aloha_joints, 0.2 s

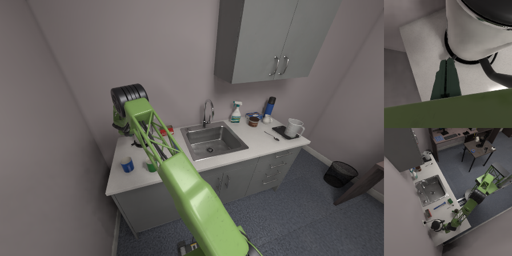R joints -19 57 76 -39 24 62, 1103 285 131, 51 -10 -86, -18 -98 1, 1. Torso joints 816. Base. Camera 22 161 846, 77 -32 -55, -38 -92 0
[-0.325, 0.999, 1.329, -0.688, 0.423, 1.080, 0.01, 0.816, 0.000, 0.000, 0.000]

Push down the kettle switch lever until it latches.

[-0.323, 1.051, 1.308, -0.745, 0.392, 1.138, 0.00, 0.816, 0.000, 0.000, 0.000]
